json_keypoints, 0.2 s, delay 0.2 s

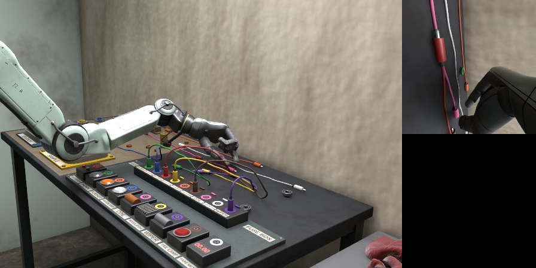R 655 -443 36, -34 -74 -59, 88 -47 9, 9, tips 20 36 148, 21 76 150, 8 53 90, -13 48 80. Base. Camera -566 -829 476, 89 36 -27, 38 -93 2
{"arm": {"points": [695.8, -354.7, 106.1, 642.6, -436.1, 34.3, 668.1, -449.9, 37.0], "thumb": [19.5, 35.9, 148.5], "index": [20.7, 75.8, 149.8], "middle": [7.7, 52.6, 89.7], "ring": [-13.4, 48.2, 79.6]}, "base": [0.0, 0.0, 0.000]}

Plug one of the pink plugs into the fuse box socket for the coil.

{"arm": {"points": [702.0, -349.1, 80.4, 647.7, -436.4, 16.9, 674.0, -449.7, 19.4], "thumb": [19.6, 36.1, 148.3], "index": [21.0, 75.9, 150.1], "middle": [7.7, 52.5, 89.6], "ring": [-13.3, 48.2, 79.7]}}
